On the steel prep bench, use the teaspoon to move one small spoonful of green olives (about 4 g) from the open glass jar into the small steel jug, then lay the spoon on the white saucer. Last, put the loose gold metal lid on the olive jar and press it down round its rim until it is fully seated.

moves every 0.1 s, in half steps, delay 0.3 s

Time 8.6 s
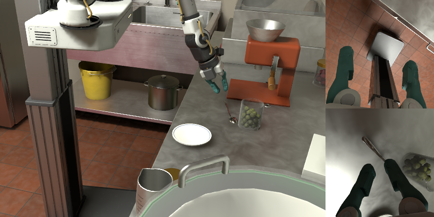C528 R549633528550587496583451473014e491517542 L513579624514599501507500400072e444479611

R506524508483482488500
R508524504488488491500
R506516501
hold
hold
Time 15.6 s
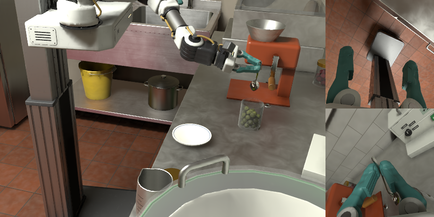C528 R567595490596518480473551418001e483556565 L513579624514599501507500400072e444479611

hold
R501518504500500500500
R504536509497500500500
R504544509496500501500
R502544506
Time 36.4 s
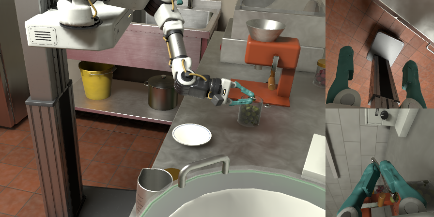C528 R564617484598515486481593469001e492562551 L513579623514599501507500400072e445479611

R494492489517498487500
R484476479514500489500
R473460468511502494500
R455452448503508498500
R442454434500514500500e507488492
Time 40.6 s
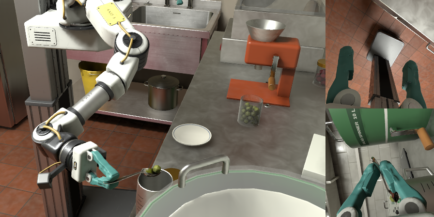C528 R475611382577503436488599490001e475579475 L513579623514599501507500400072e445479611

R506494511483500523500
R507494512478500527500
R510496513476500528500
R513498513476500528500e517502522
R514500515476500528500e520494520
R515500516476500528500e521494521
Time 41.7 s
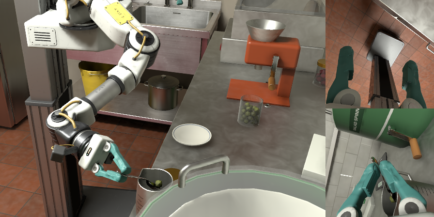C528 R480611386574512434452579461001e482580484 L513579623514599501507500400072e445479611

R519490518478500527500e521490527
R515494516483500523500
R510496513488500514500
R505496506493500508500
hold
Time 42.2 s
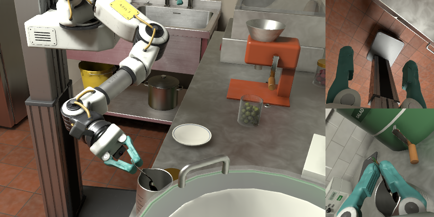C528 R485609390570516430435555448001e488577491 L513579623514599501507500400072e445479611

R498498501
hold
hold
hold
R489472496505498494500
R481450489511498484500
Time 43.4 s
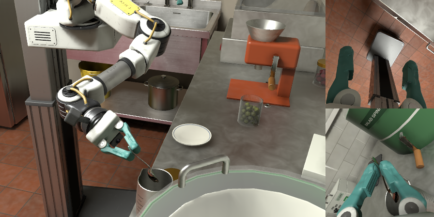C528 R483599389572516432439562450001e489573487 L513579623514599501507500400072e445479611

R530518582535500490500
R538528599534498492500
R542536607531498494500
R541538602528498494500
R541542602526498495500
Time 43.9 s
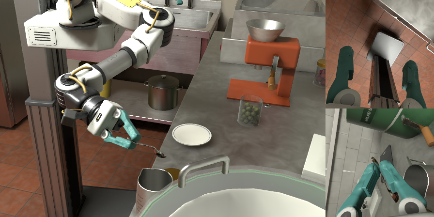C528 R485598397574523437450582471001e493566490 L513579623514599501507500400072e445479611

R539544604525498493500
R538546602524498495500
R538548602524498495500
R538550599525498496500
R538552599526498495500
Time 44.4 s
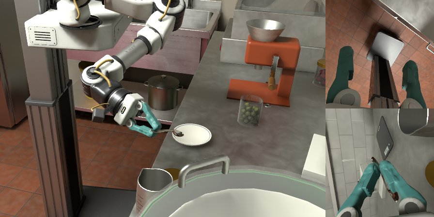C528 R495608422576533444455589492001e500560509 L513579623514599501507500400072e445479611

R537554598528498494500
R533558593528498494500
R533564588528498494500
R528566579528498494500
R519560558520498497500
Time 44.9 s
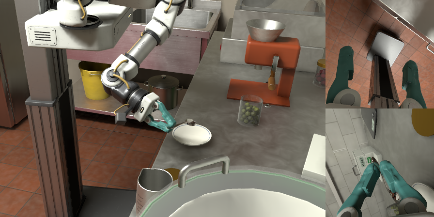C528 R505621447578540452460591511001e501554523 L513579623514599501507500400072e445479611

R508548534512498499500
R504528515
hold
R497500500
hold
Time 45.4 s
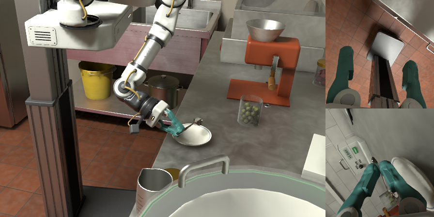C528 R511636464580545461464589528001e501555527 L513579623514599501507500400072e445479611

hold
hold
hold
R496498498
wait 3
R498514497
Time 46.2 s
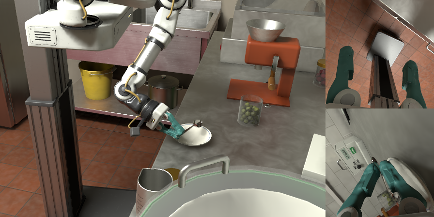C528 R512638464581545462463589528001e501556527 L513579623514599501507500400072e445479611

R495526494502502499500
R495530494
R496524495502500499500
R496520498
R497516500
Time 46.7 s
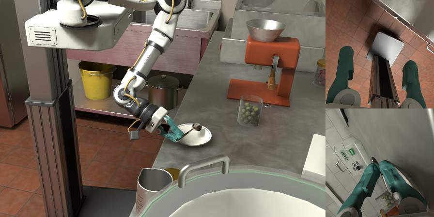C528 R511641463580545462464589529001e501558525 L513579623514599501507500400072e445479611

hold
hold
hold
R498500501500500500510
R498500501500500500509
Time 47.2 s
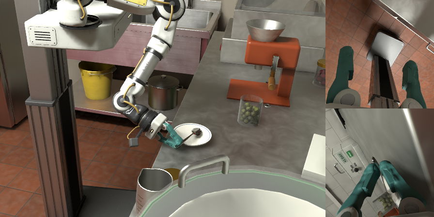C528 R511645463581545462465589529001e500563524 L513579623514599501507500400072e445479611

hold
hold
hold
hold
hold
hold
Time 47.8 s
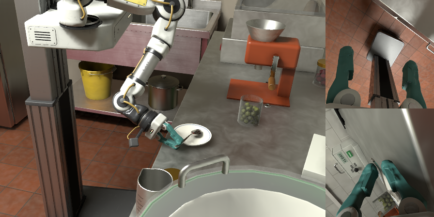C528 R511645463581545462465589530014e500563524 L513579623514599501507500400072e445479611

R480488507
R465474514501500502500
R462456506508502504500
R467444490519506508540
R474446469535512516540
R475456451548520523540
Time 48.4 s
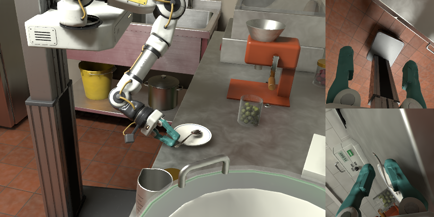C528 R507642464580546462464588530015e500562524 L513579623514599501507500400072e445479611

R476470435553524527540e503434455 Le499500498
R476478425553528530540
R476488420550530529531
R477496417548532533500
R478508419547534535500e488486431
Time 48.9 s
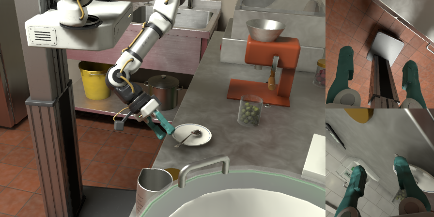C528 R501632454565570472458564564053e502546519 L513579623514599501507500400072e445479611

R480516425544536537500
R481524439539536538500
R485528454534534537500
R488532471526528531500
R491532485516520521500
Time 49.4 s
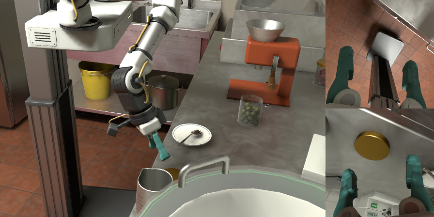C528 R496633434536593491469521593072e499540501 L513579623514599501507500400072e444480611

R494520495509512511500
hold
hold
hold
hold
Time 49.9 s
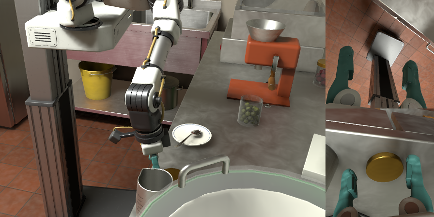C528 R494640428516599503484500599072e497548493 L513579623514599501507500400072e444480611

hold
R500498503
hold
R500498503
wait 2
R511516504
R521534504499500498500
R520542503
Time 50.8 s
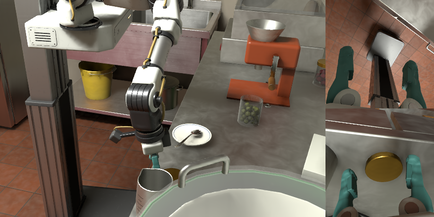C528 R494640428517599503484500599072e497548493 L513579623514599501507500400072e444480611

R511538501
R510526503
R511514504
R514504505
R514500505
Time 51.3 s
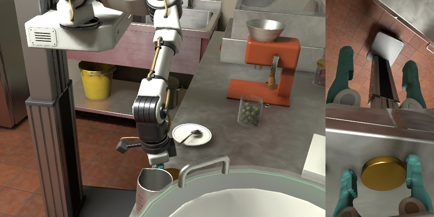C528 R498649429517599502484500599072e496552492 L513579623514599501507500400072e444480611

R510498503
hold
R498498501
hold
hold
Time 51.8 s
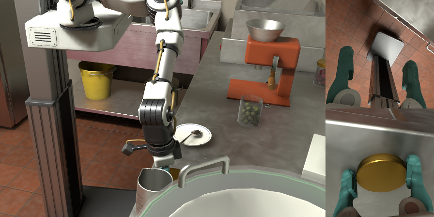C528 R501650429517598502484501599072e496554492 L513579623514599501507500400072e444480611

hold
R498498501500498500492
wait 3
R498498501500500500490
hold
hold
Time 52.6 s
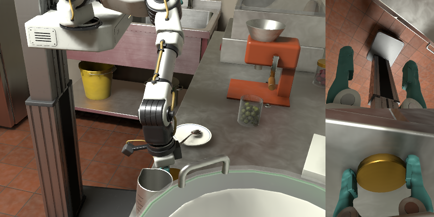C528 R501650429517599502484501599071e496554492 L513579623514599501507500400072e444480611

hold
hold
R504474509
R513448520
R530432540
R545432559
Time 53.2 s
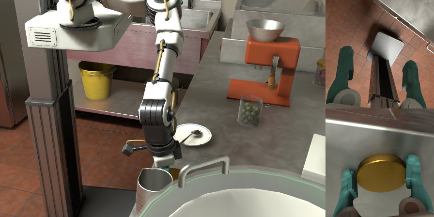C528 R501650429517599502484501599070e496554492 L513579623514599501507500400072e444480611

R556438573
R562448578e513462583
R565458581
R565464581
R566470583502500499500
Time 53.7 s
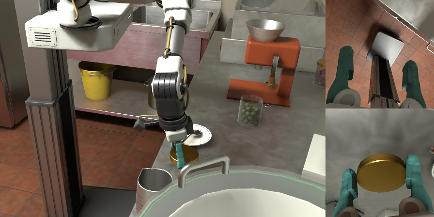C528 R510636439517599502484501599070e500542505 L513579623514599501507500400072e444480611

R569472583
R569476583
R569478583
R569482586
R567484584
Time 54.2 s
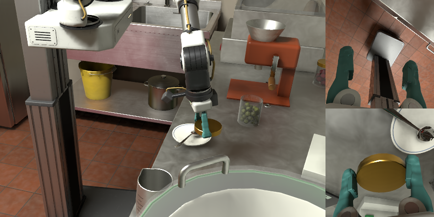C528 R527627460517598502484501599070e501535524 L513579623514599501507500400072e445479611

R567486584
R568488582
R568492582
R569494583
R568498582
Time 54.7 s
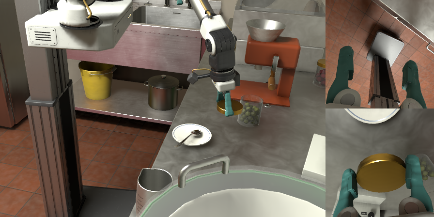C528 R545623481517598502484501599070e498533537 L513579623514599501507500400072e444479611

R562504578
R546510560
R532514541
R515510519
hold
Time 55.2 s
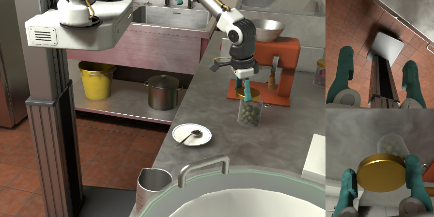C528 R562623502517599502484501599070e496538544 L513579624514599501507500400072e444479611

hold
hold
hold
hold
hold
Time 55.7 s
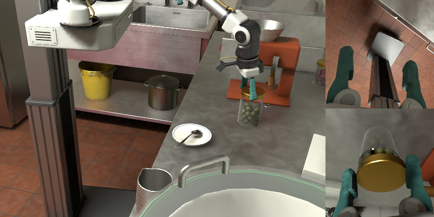C528 R567625508517598503484500599070e497541544 L513579623514599501507500400072e444479611

R498498497
R496498495
hold
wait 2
R497508500
R499516498
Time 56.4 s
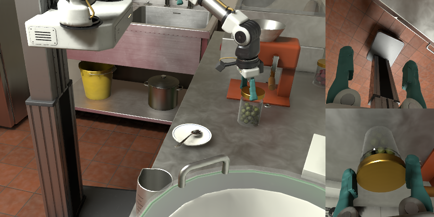C528 R567625507517598503484500599070e497541544 L513579623514599501507500400072e444479611

R499518498
R499514498
R497510500
R497510500
R497512500
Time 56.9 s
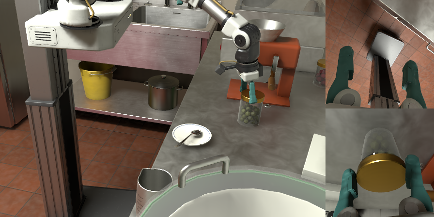C528 R567628507517598503484500599070e497543543 L513579623514599501507500400072e444479611

R497518500
R497522500
R497526500
hold
R497526500
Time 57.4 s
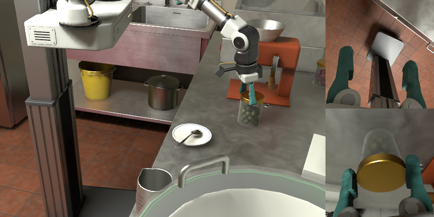C528 R567629507519598502484501599070e497544543 L512579624514599501507500400072e445479611

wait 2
R498516501
R498506501
R498498501
R497490500
R497488500
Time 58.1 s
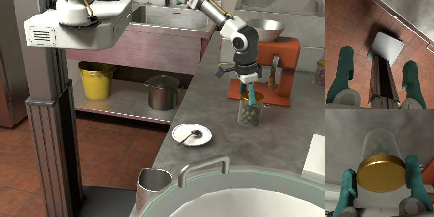C528 R567629507519598502484501599070e497544543 L512579624514599501507500400072e445479611

R496490498
hold
hold
hold
R499500498
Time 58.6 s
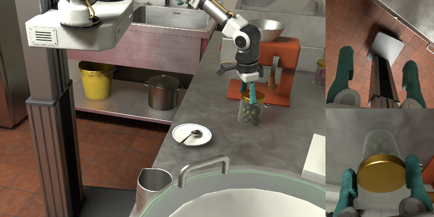C528 R567628507517598503484500599070e497543543 L513579623514599501507500400072e444479611

R499504498500500500510
R497504500
hold
hold
hold
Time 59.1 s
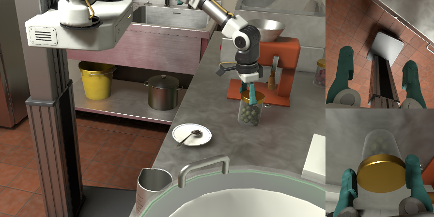C528 R567629507517598502484500599070e497544543 L513579623514599501507500400072e444479611

hold
hold
hold
R492494499
R488486497
R490474497
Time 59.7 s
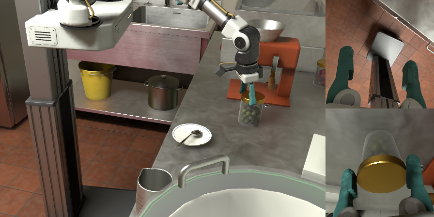C528 R567629507517598502484500599072e497544543 L513579623514599501507500400072e444479611

R497468500
R503474500
R506484501
R504494499
hold
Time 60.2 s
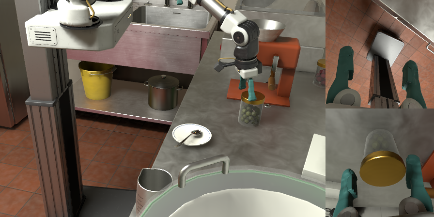C528 R566624507517598503484500599072e497541544 L513579624514599501507500400072e444479611

hold
R497498500500500500472
hold
hold
hold
hold
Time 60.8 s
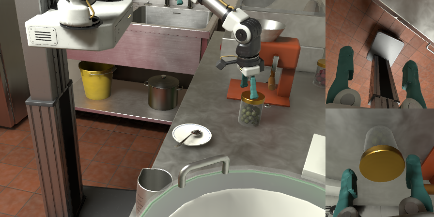C528 R567623507517598502484500599072e497540544 L513579623514599501507500400072e444479611

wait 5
R497500500
R497506500
R497512500
R497514500
R497514500
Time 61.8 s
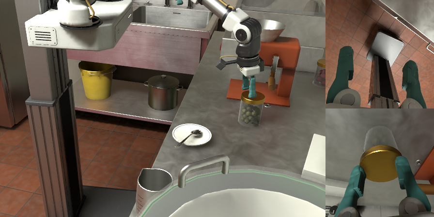C528 R567623507517599502484500599044e497540544 L513579624514599501507500400072e444479611

R497518500
R497522500
R497524500
R497520500
R497506500
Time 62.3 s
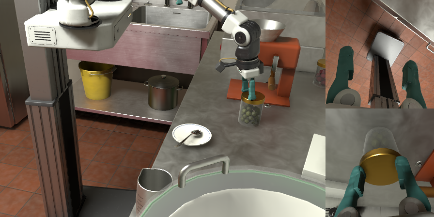C528 R567625507518598502484500599044e497542543 L512579624514599501507500400072e445479611

R500492500500500500500
R514486502499500496500
R528484504501500492500
R534492504503500490500
R531502504503502490500
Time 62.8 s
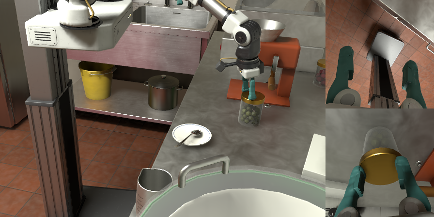C528 R567625507518598503484500599044e497542543 L513579623514599501507500400072e445479611

R518512504
R506516501
R499518498
R496522498
R496524498
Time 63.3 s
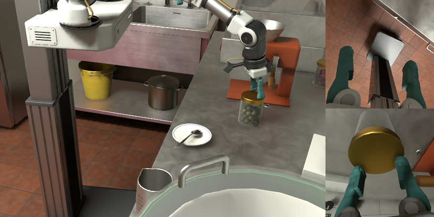C528 R574625508524597504485500599044e498544541 L513579623514599501507500400072e444479611

hold
hold
R497502500
R493478498500500503528
R481456495499500498500
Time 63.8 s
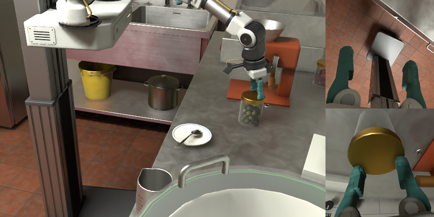C528 R575625508525597504485500599044e498544540 L512579624514599501507500400072e445479611

R460442493500500493500
R437438493499500488500
R426442489499500488500e463430544
R433454488500500490500e467444533
R453470491500498493500
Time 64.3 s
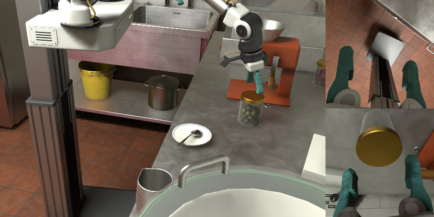C528 R570617507527596503485501599072e496537544 L513579623514599501507500400072e444479611

R475484494
R490494497500500500500
hold
hold
hold
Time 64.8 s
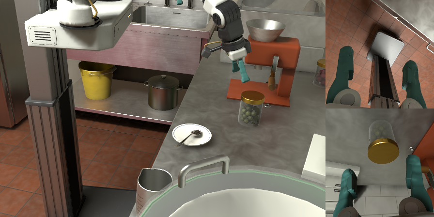C528 R558609505534594503484503599072e489525551 L513579623514599501507500400072e445479611

hold
hold
hold
hold
hold
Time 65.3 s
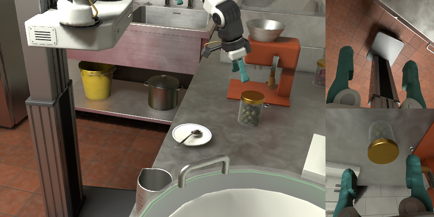C528 R558609506533594503484502599072e489524552 L513579624514599501507500400072e445479611

hold
hold
hold
hold
hold
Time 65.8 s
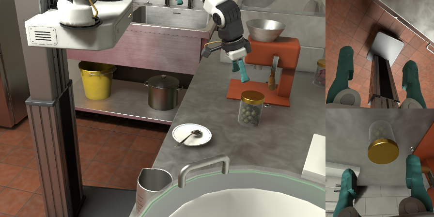C528 R558609505533594503484502599072e489524552 L513579624514599501507500400072e445479611

hold
hold
hold
hold
hold
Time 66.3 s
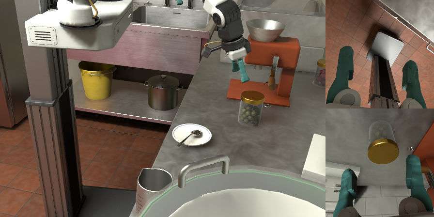C528 R558609505533594503484502599072e489524552 L513579624514599501507500400072e445479611

done
